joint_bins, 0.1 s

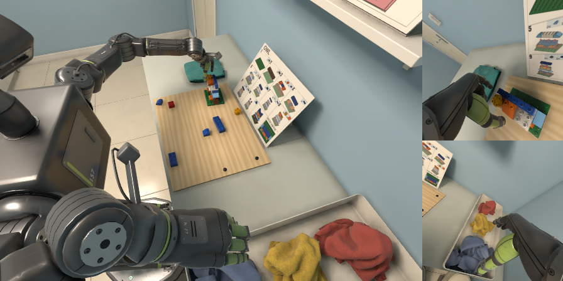R joints 3 124 27 128 -74 64 -128, 371 -261 414, 0 0 -100, 100 0 0, 96, tips 15 -12 123, 21 106 124, 4 106 125, -13 107 122, -28 104 102. L joints 57 73 -61 82 47 -73 73, 497 579 139, -1 -2 -100, -51 -86 2, 50, tips 15 -2 124, 15 -91 126, 6 -44 74, -10 -41 66, -21 -39 59. Torso joints 437. Base. Camera 377 -349 820, 7 59 -80, 99 -16 -3

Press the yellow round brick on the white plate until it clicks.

128 128 128 128 128 128 128 255 128 128 128 128 128 128 128 128 128 128 128 128 128 128 128 130 128 129 129 127 126 127 134 128 128 128 128 128 128 128 128 128 128 128 128 128 128 128 128 128 128 128
